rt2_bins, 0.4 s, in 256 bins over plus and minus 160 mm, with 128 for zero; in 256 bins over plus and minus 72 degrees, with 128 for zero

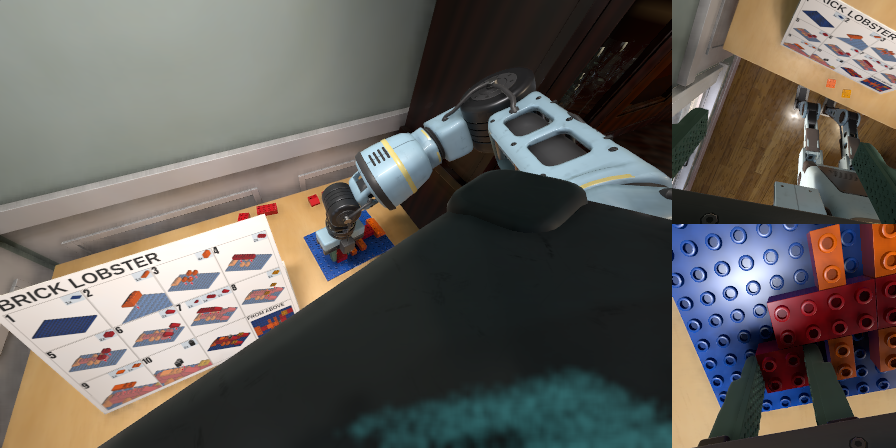R 409 -237 25, 0 0 -100, -11 -99 0, 30. L 370 333 633, 0 0 -100, 0 -100 0, 110. Base. Head -35 54. Camera 149 -42 611, 48 -34 -81, -58 -82 0

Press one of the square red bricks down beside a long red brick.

0 128 128 129 128 128 128 159 128 128 128 128 128 128 0 128 128 128 128 128
